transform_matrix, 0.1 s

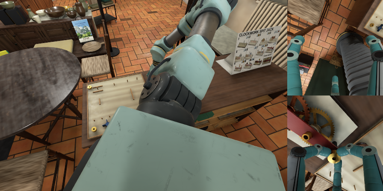R 148 -615 79, 0 0 -100, 63 78 0, 18, tips 0 -18 131, 15 4 130, -11 14 131. L 488 57 375, 0 0 -100, 0 -100 0, 142, tips 0 82 147, 71 -41 147, -71 -41 147. Base. Head -71 53. Camera 48 -73 654, 19 -57 -80, -95 -33 0
right matrix: -0.779 0.627 -0.004 0.148 0.627 0.779 0.005 -0.615 0.006 0.001 -1.000 0.079; gripper: 0.018; thumb: 0.000 -0.018 0.131; index: 0.015 0.004 0.130; middle: -0.011 0.014 0.131
left matrix: 1.000 0.001 -0.002 0.488 0.001 -1.000 0.001 0.057 -0.002 -0.001 -1.000 0.375; gripper: 0.142; thumb: 0.000 0.082 0.147; index: 0.071 -0.041 0.147; middle: -0.071 -0.041 0.147
base: 0.000 0.000 0.000
head: -1.239 0.925

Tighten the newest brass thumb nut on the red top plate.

right matrix: -0.480 0.877 -0.002 0.149 0.877 0.480 -0.002 -0.617 -0.001 -0.002 -1.000 0.080; gripper: 0.003; thumb: 0.000 -0.006 0.123; index: -0.002 0.004 0.120; middle: -0.002 -0.007 0.117
left matrix: 1.000 0.001 -0.001 0.488 0.001 -1.000 0.001 0.056 -0.001 -0.001 -1.000 0.375
